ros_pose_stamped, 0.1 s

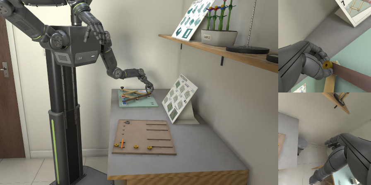R 452 -306 582, 0 0 -100, 100 0 0, 81, tips 13 -10 103, 18 89 104, 3 90 105, -11 90 102, -24 88 86. L 218 690 62, -1 0 -100, -78 -62 1, 17, tips 14 -24 104, 20 -53 105, 5 -53 105, -8 -34 48, -18 -34 44. Base. Camera 1067 -1019 657, -46 83 -30, 87 50 3
right_pose: {position: {x: 0.4523, y: -0.3057, z: 0.5818}, orientation: {x: -0.707, y: -0.707, z: 0.000, w: 0.001}}
right_gripper: {position: 0.0806}
right_thumb: {thumb_x: 0.0126, thumb_y: -0.0104, thumb_z: 0.1033}
right_index: {index_x: 0.0177, index_y: 0.0890, index_z: 0.1043}
right_middle: {middle_x: 0.0033, middle_y: 0.0896, middle_z: 0.1053}
right_ring: {ring_x: -0.0105, ring_y: 0.0899, ring_z: 0.1022}
right_little: {little_x: -0.0237, little_y: 0.0878, little_z: 0.0858}
left_pose: {position: {x: 0.2177, y: 0.6901, z: 0.0619}, orientation: {x: 0.901, y: -0.434, z: -0.005, w: 0.001}}
left_gripper: {position: 0.0170}
left_thumb: {thumb_x: 0.0135, thumb_y: -0.0237, thumb_z: 0.1041}
left_index: {index_x: 0.0196, index_y: -0.0531, index_z: 0.1051}
left_middle: {middle_x: 0.0047, middle_y: -0.0534, middle_z: 0.1052}
left_ring: {ring_x: -0.0081, ring_y: -0.0341, ring_z: 0.0479}
left_little: {little_x: -0.0180, little_y: -0.0339, little_z: 0.0438}
base: {forward: 0.0000, left: 0.0000, turn_left: 0.000}

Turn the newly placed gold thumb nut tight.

right_pose: {position: {x: 0.4527, y: -0.3054, z: 0.5817}, orientation: {x: -0.707, y: -0.707, z: 0.001, w: 0.001}}
left_pose: {position: {x: 0.2174, y: 0.6903, z: 0.0620}, orientation: {x: 0.762, y: -0.647, z: 0.002, w: 0.000}}
left_gripper: {position: 0.0025}
left_thumb: {thumb_x: 0.0127, thumb_y: -0.0379, thumb_z: 0.1001}
left_index: {index_x: 0.0186, index_y: -0.0464, index_z: 0.1032}
left_middle: {middle_x: 0.0054, middle_y: -0.0463, middle_z: 0.1023}
left_ring: {ring_x: -0.0082, ring_y: -0.0338, ring_z: 0.0483}
left_little: {little_x: -0.0178, little_y: -0.0340, little_z: 0.0438}
